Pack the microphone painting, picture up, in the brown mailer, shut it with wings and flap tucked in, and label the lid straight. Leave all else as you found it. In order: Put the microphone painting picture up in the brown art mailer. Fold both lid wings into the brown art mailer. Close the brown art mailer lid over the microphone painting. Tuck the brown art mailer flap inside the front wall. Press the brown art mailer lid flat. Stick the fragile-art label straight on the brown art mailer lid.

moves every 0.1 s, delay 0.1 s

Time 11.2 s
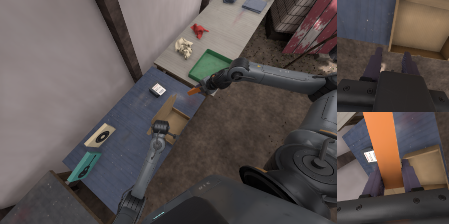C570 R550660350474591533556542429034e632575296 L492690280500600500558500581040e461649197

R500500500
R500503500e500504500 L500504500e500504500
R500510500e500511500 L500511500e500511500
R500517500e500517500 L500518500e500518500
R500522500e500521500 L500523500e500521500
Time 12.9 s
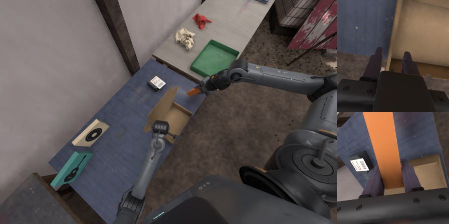C570 R550661349474591533556542429034e632576296 L491691280500600500558500581040e461650197

hold
hold
hold
hold
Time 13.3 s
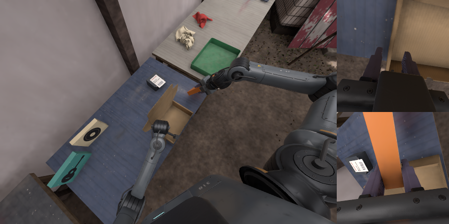C570 R549659350474591533556542429034e632574296 L491690280500600500558500581040e461649197

R500511500496497495500
R499522500492494491500
R496526501490493489500
R498525500490494489500
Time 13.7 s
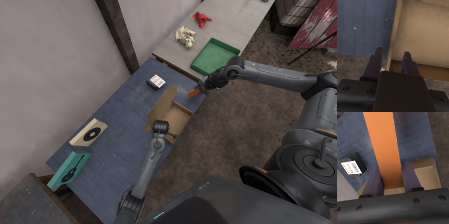C570 R549665349478594526562534429034e628577300 L492690280500600500558500581040e461649197

R499524500491494489500
R499525500491494489500
R498525500491494490500
R499524500492494491500 L500500500
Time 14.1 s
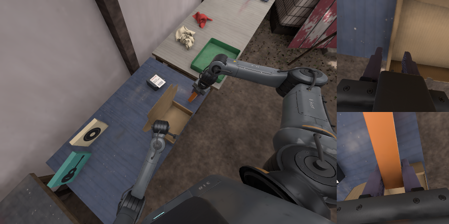C570 R548677349494600506573509432034e610586311 L491690280500600500558500581040e461649197

R500520501
R500516501500499498500
R501514500
R501513500500500499524
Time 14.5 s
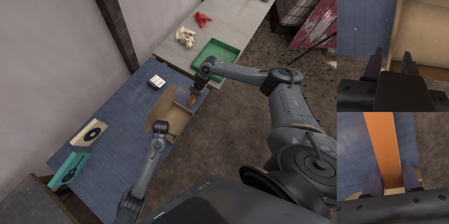C570 R548685349500600500576501435034e605589312 L492690280500600500558500581040e461649197

R500509500
hold
hold
hold
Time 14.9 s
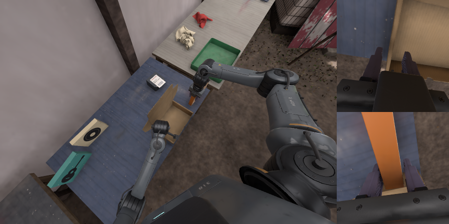C570 R548689350501600501576500435055e604591312 L492690280500600500558500581040e461649197

hold
R501499501
R509500510
R517500520
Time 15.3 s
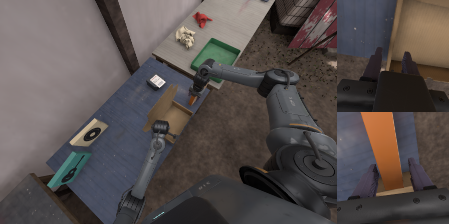C570 R550689351500600500576500436058e604591312 L492690280500600500558500581040e461649197

R520499524
R519499524500500500460
R519500523500500500460
R519501522500500500460
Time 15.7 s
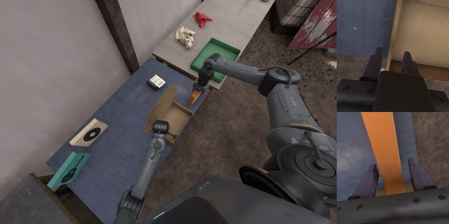C570 R559689362500600500576500435058e604590313 L492690280500600500558500581040e461649197

R512500514
hold
R500500500500500500460
R500500500500500500464
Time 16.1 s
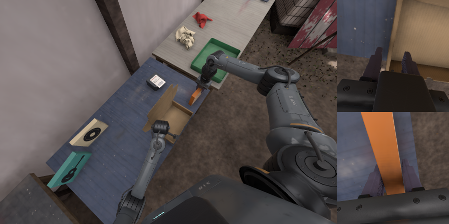C570 R562689365500600500576500436034e603589313 L492690280500600500558500581040e461649197

hold
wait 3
L499513500500500500494
L498526500500499500488
L498531499
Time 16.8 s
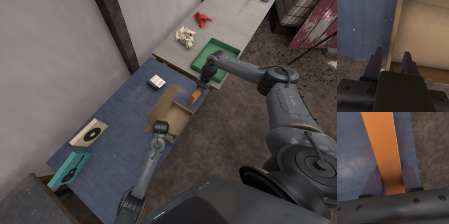C570 R562689365500600500576500435034e603589313 L491695280500600500558500582040e462649196

L498528499501499500468
L499518499
hold
hold
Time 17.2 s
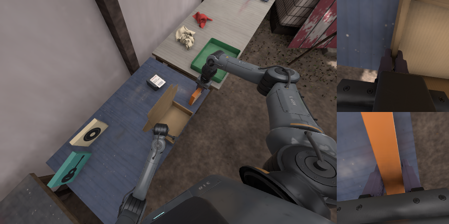C570 R562689365500600500576500435034e603589313 L491703280500600500557500582009e463649194

L498500501
L492500504500501500497
L484500506500502500506
L473500510500503500500
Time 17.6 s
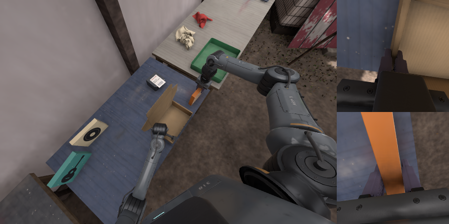C570 R562689365500600500576500435034e603589313 L488703281500600500558500581009e463649194

L466500513500504500500
L463500514500504500500
L464500513500504500500
L464500513500505500500
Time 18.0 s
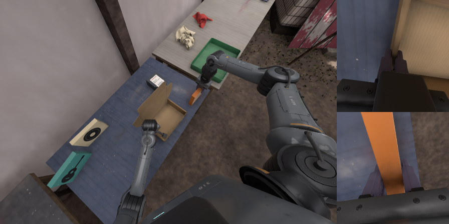C570 R562689365500600500576500435034e603589313 L472703287500600500564500577009e462649197

L464500514500505501500
L463500514500504501500
L464500514500504500500
L464500514500504500500
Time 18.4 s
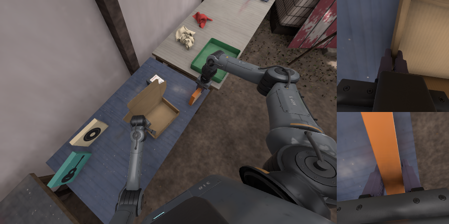C570 R562689365500600500576500435034e603589313 L458703293500600500569500573009e460648201

L464500514500504500500
L464500514500504501500
L464500514501504501500
L464500515501504501500
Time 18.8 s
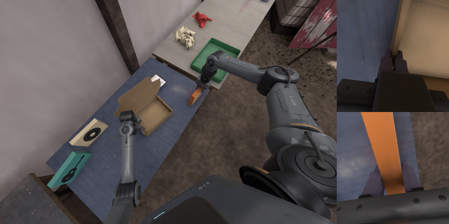C570 R562689365500600500576500435034e603589313 L442703299500600499574500568009e457646209

L465500514500504500500
L472500511500504500500
R500498500 L480500508501503501517
R500488500 L490499505
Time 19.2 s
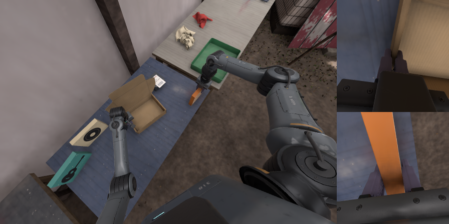C570 R562689365500600500576500436034e603589313 L428703305500600500578500562010e451642217

R500474500501499501500 L496498502500500500520
R498457502506493503500 L500492501
R493447500511485505500e532475489 L501485500500499500509
R479451492514481507500e532476486 L501478499
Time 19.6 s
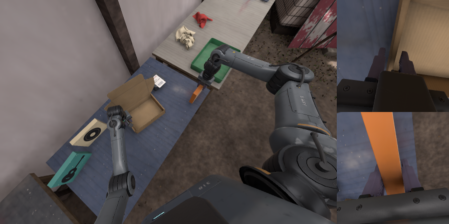C570 R561675365497600506581506442034e609585312 L427701305500600500578500562035e450641218

R462462485516481509500 L499474499501501501506
R451477479516484511500 L493476499505507504500
R447489475516487512500 L487480498509514507511
R445495473514492512500 L481479496513521511500
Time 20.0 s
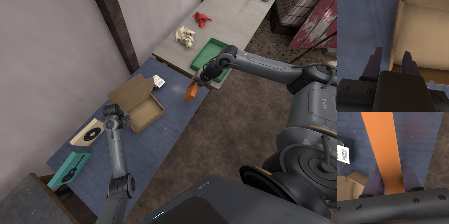C570 R544661359479594527591529469034e620578306 L425690305496600506582500557048e450642216

R445497473513496512500 L478475496516525514511
R444498474511499511500 L475472497516527517500
R446498473508502510500 L475470497515529519512
R447498473505506510500e473519512 L474469497514530522500
